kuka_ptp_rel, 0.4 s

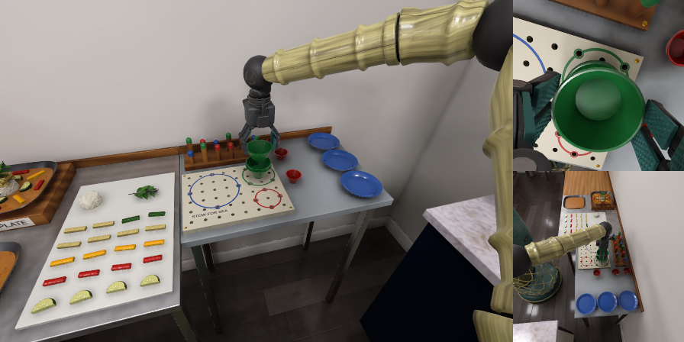R joints 125 23 52 92 -58 -70 42, 792 -62 117, 0 -1 -100, 17 -99 1, 85. Torso joints 565. Base. Head -4 39. Camera 135 -6 547, 78 -5 -63, -7 -100 0

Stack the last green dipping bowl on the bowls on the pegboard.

PTP_REL {A1 -0.09, A2 -0.25, A3 -0.24, A4 0.53, A5 -0.13, A6 0.65, A7 0.55}
GRIP(79.3)
